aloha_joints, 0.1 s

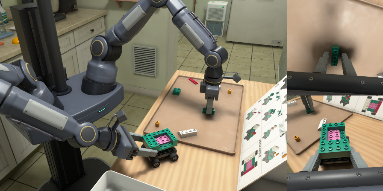R joints 27 52 34 109 64 15 -141, 512 -12 57, 34 80 -49, 92 -39 0, 63. L joints 8 40 -10 85 -16 52 25, 518 348 28, 0 0 -100, 52 -85 0, 30. Torso joints 522. Base. Camera 936 -464 609, -60 62 -51, 72 69 -1
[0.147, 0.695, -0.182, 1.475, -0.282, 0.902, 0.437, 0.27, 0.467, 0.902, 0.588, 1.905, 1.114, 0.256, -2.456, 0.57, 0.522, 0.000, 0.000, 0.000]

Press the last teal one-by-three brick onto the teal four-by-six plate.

[0.147, 0.694, -0.182, 1.475, -0.282, 0.902, 0.437, 0.00, 0.460, 0.901, 0.579, 1.904, 1.112, 0.254, -2.449, 0.48, 0.522, 0.000, 0.000, 0.000]
